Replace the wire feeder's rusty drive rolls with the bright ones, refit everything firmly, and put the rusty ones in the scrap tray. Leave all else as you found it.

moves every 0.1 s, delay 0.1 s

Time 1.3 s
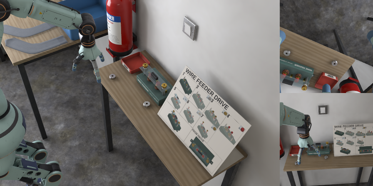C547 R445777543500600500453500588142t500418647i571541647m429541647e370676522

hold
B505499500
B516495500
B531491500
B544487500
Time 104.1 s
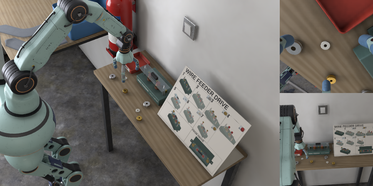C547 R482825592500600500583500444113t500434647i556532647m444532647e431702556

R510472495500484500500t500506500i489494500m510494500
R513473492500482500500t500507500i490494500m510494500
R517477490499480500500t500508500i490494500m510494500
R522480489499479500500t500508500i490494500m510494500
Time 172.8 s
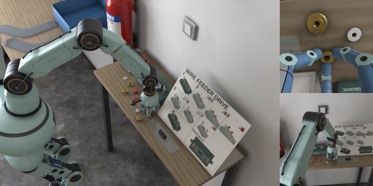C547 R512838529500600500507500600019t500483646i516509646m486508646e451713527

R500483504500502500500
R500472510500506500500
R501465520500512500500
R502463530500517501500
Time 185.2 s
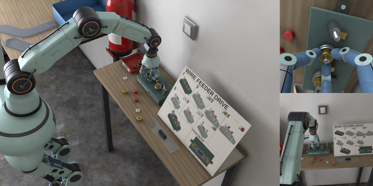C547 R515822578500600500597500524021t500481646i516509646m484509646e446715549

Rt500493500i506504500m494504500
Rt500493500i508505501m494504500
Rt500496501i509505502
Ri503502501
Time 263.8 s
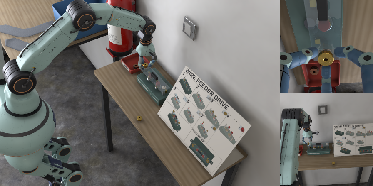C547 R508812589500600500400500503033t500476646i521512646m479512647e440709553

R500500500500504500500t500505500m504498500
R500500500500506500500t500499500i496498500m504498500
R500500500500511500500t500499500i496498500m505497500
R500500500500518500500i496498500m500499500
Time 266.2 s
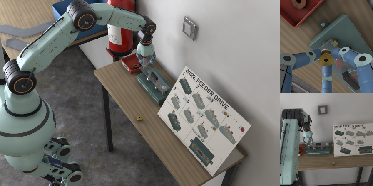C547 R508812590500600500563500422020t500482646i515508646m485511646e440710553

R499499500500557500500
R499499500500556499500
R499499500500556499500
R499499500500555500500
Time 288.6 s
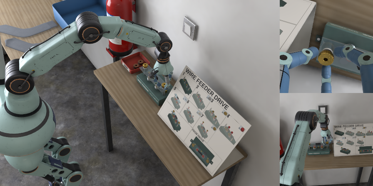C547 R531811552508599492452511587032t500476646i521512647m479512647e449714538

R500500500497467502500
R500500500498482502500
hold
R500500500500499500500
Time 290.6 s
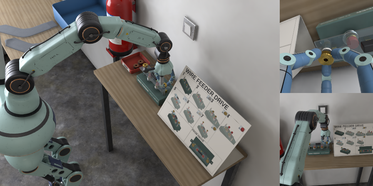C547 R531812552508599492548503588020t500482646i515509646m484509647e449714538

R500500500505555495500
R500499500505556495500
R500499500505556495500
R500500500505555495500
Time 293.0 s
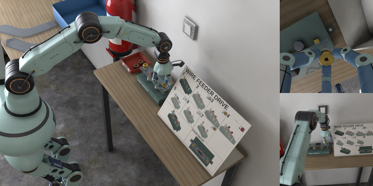C547 R531812552509599492473495404027t500479646i518511647m482511646e449714538

R500500500496451504500t500499500m499501500
R500500500495448505500i502501500m499501500
R500500500495446505500t500499500m498501500
R500500500495446504500i501500499
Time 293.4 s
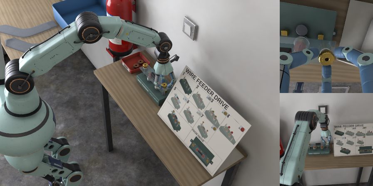C547 R531811552508599492538489408030t500477646i521512647m481512646e449714538

R500500500495446504500
R500500500495446505500t500499501
R500500500496447505500
R500500500496447505500
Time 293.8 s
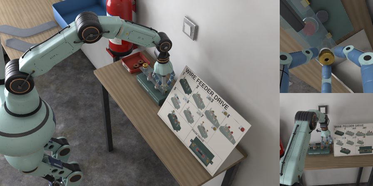C547 R531811552508599492593489465033t500476646i521512646m479513646e449714538

R500500500495446504500
R500500500495446504500
R500500500495446505500
R500500500495445505500
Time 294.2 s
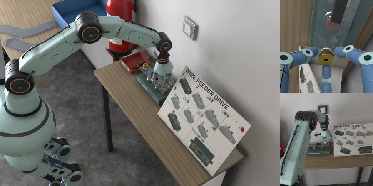C547 R531811552509599492590496544033t500476647i521512646m479513646e449714538

R500501500495447505500
R500500500495447504500
R500500500495446504500
R500500500496447505500
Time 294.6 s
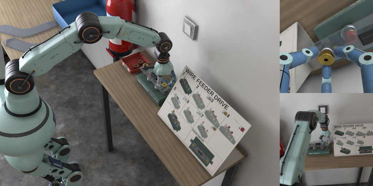C547 R531812552509599492529505595033t500476647i521512646m479513646e449714538

R500500500495447505500
R500500500495446504500
R500500500495447504500
R500500500496457504500
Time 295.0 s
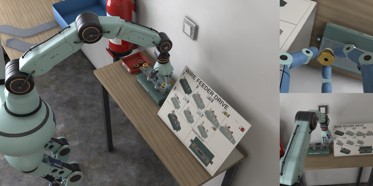C547 R531812552509599492443512581033t500476647i521512646m479513646e449714538

R500500500497468503500
R500500500499482502500
R500500500500494500500
hold
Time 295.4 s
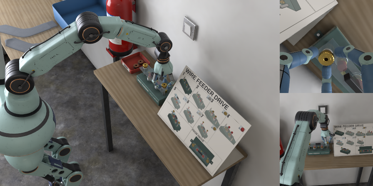C547 R531812552508599492421511560033t500476647i521512646m479513646e449714538

R500500500500500500500
hold
R500500500t500505500i496498500m503497500
R500500500500501500500
R500500500500502500500t500506500m504498500
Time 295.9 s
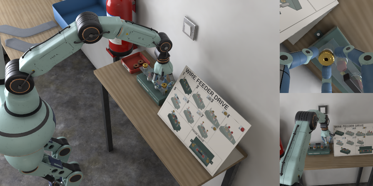C547 R531812552508599492421511560029t500478647i520511646m480511646e449714538

R500500500500504500500t500503500i496498500m504498500
R500500500500506499500t500500499i496498500m504498500
R499500500501511499500t500505498i496498498m504498498
R499500500502518499500t500511495i489494494m511493494
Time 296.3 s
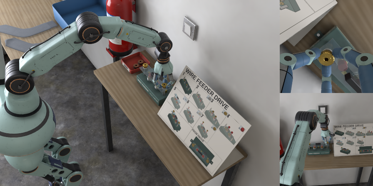C547 R531812552509599492426512566024t500480647i517510647m483510647e449714538

R500500500503530498500t500517492i482490489m517489489
R500500500503541496500t500518491i482490489m519488488
R500499500504549496500t500517492m518488489
R500499500505552496500
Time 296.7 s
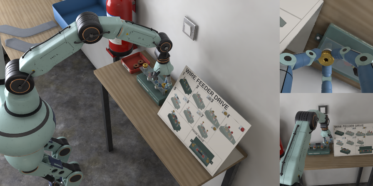C547 R531812552508599492467511594020t500482646i516509645m485510646e449714538

R500499500505555495500
R500499500505556495500m517487489
R500499501505555495500
R500499501505556495500
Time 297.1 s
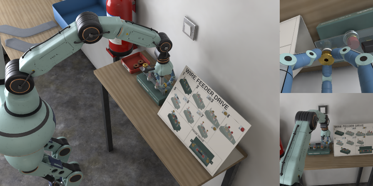C547 R531812552508599492548503588020t500482646i516509645m485510646e449714538

R500500500505555495500
R500500500505556495500
R500499500505555495500
R500499500505556495500
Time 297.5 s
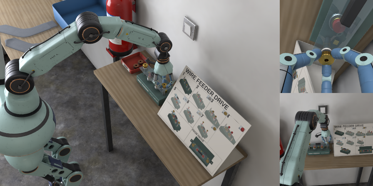C547 R531812552508599492597494525020t500483646i516509645m484510646e449714538

R500500500505557495500
R500500500505556495500t500515493i481491489m518486488
R500499500505554495500
R500499500505555495500
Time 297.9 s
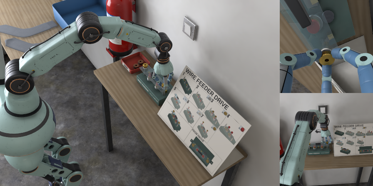C547 R531812552508599492582489444020t500483646i516509646m484510646e449714538

R500500500505556495500
R500500500504556495500
R500500500504556495500
R500500500504554495500
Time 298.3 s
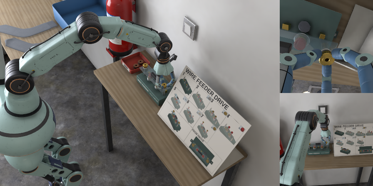C547 R531812552508599492512491401020t500483646i516509646m485510646e449714538

R500500500504544496500
R500500500503534497500m516486489
R500500500501518498500
R500500500500506499500
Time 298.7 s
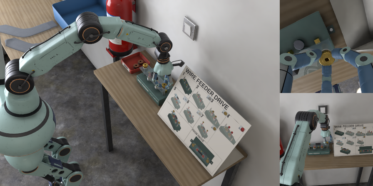C547 R531812552508599493454497411020t500483646i516509646m485509645e449714538

hold
hold
R500500500500498500500t500508497i490495495m508493496
R500500500499495500500t500501500i499500500m501500500
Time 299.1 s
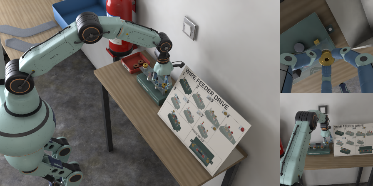C547 R531812552508599492453497412020t500482646i516509646m485509645e449714538

R500500500498486501500t500498500i502501500m498501500
R500500500497474502500t500496500i503502500m497502500
R500500500497461503500t500497499i503501499
R500500500496451504500
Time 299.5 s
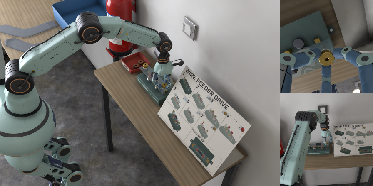C547 R531812552508599492480494402027t500479647i519511646m482511646e449714538

R500500500495448504500t500498500
R500500500495447505500i501501501m499500501
R500500500496447505500t500498501m498501501
R500500500496446505500
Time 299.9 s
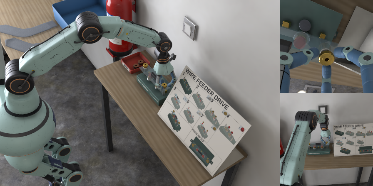C547 R531812552508599492556489418031t500477646i521512646m481512646e449714538

R500500500495446504500t500499500
R500500500495447504500
R500500500495447505500
R500500500495446505500
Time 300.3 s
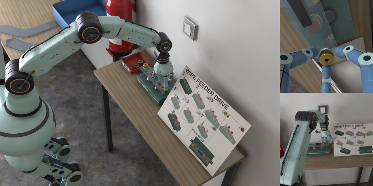C547 R531812552509599492598490485032t500476646i521512647m479512646e449714538

R500500500496446505500
R500500500496446505500
R500500500495447504500
R500500500495446504500
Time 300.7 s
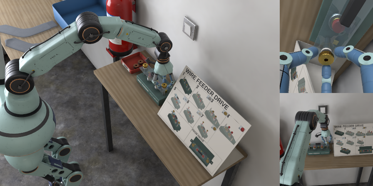C547 R531812552508599492579498561033t500476646i521512647m479512646e449714538

R500500500495446504500
R500500500495446505500
R500500500495446505500
R500500500495446505500
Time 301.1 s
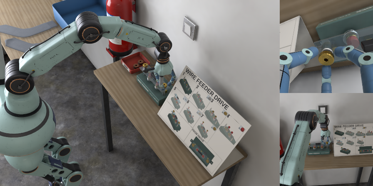C547 R531812552508599492509507599033t500476646i521512647m479512646e449714538

R500500500496447504500
R500500500496448504500
R500500500496457504500
R500500500497467503500
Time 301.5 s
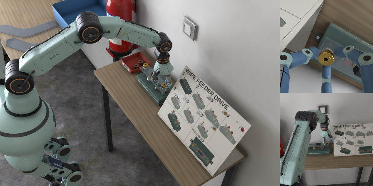C547 R531812552508599492437511577033t500476646i521512647m479512646e449714538

R500500500498482501500
hold
hold
Rt500505500i495497500m504497500
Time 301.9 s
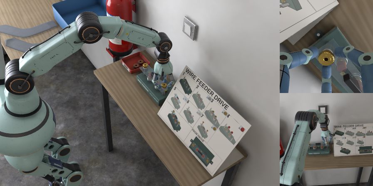C547 R531812552509599492421512560033t500476646i521512647m479512646e449714538

R500500500501502500500
R500500500501504500500t500505500i495497500
R500500500500506500500i495497500m504498500
R500500500501511499500t500501500i498498499m501499500
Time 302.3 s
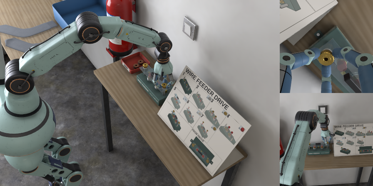C547 R531812552508599492423511563024t500480647i517510647m482510647e449714538

R500500500502518498500t500507497i490494495m509495496
R500500500502530497500t500513494i483491490m515491491
R500500500503541497500t500517492i479489487m520488488
R500500500505549496500t500516492m519488488
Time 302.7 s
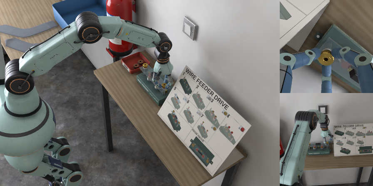C547 R531812552509599492451511586021t500481646i516509646m484509646e449714538

R500500500505554495500
R500499500505556495500
R500499500505555496500i481489489
R500500500505556496500
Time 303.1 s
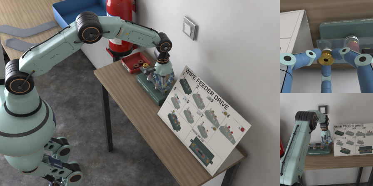C547 R531812552508599492529505596020t500482646i515509646m484509646e449714538

R500500500505555495500
R500499500505556495500
R500499500505555495500
R500500500504555495500
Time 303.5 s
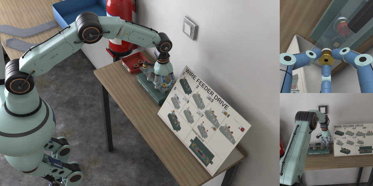C547 R531812552508599492590496543020t500482645i515510646m484509646e449714538

R500500500504556495500
R500499500505556495500
R500499500505555495500t500513494m520488487
R500499500505556495500
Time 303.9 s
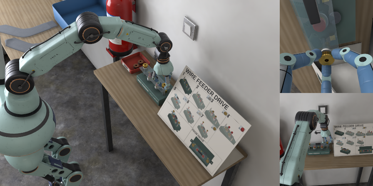C547 R531812552508599492592490463020t500483645i515510647m484510646e449714538

R500500500505556495500
R500500500504555495500
R500499500504555495500i480488487
R500499500504555495500
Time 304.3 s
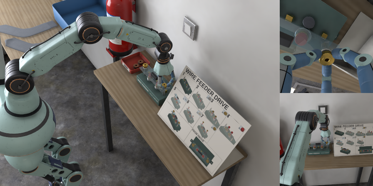C547 R531812552508599492532490406020t500483645i516510647m485510646e449714538

R500500500504553495500
R500500500504545496500
R500499500503533497500
R500499500501519498500
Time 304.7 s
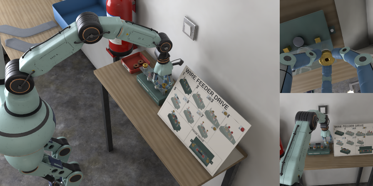C547 R531812552508599493462496408020t500482645i516509647m485510646e449714538

Ri478489487m518487489
Rt500508496i484493491m512491493
hold
hold
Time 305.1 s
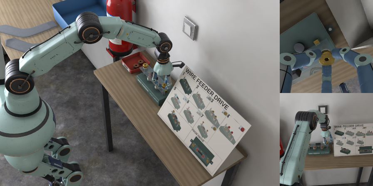C547 R531812552508599492452497412021t500482646i516509647m485509646e449714538

hold
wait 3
R500499501500499500500t500505498i492496496m507495497
R500499501499495500500t500499500i499500500m501500500
R500499500498485501500t500498500i502501500m498501500
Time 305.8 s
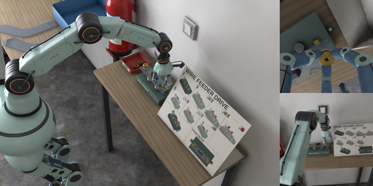C547 R532812552508599492455497411022t500481646i516510647m484510646e449714538

R499499500498474502500t500496500i503501500m497502500
R500500500497461503500
R500500500496451504500t500499500
R500500500495447505500i503501500
